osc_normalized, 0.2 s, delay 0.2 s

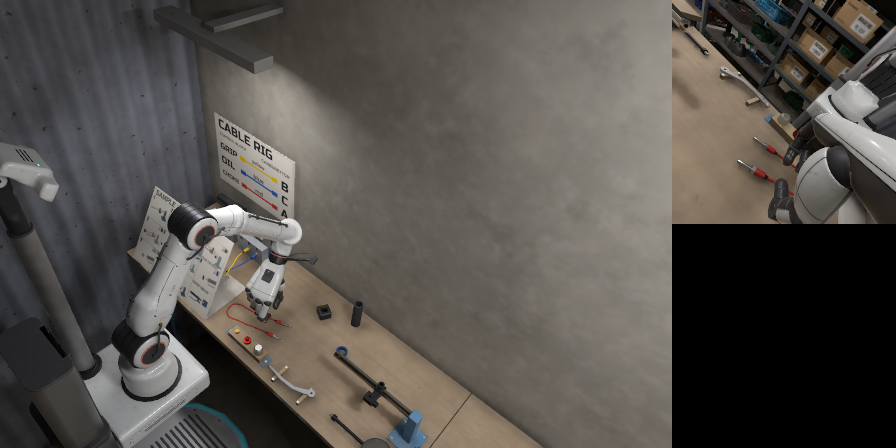R 478 -57 42, 0 -1 -100, -96 -27 1, 12, tips 24 43 155, 25 90 157, 9 62 105, -14 57 93, -30 55 84. Base. Camera -222 -851 1439, 58 46 -68, 67 -74 8

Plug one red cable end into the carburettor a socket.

[0.017, -0.049, -0.041, 0.012, 0.004, 0.007, 0.83, 0.000, 0.000, 0.000, 0.000, 0.000, 0.000, 0.000, 0.000, 0.000, 0.000, 0.000, 0.000, 0.000, 0.000, 0.000, 0.000, 0.000, 0.000]
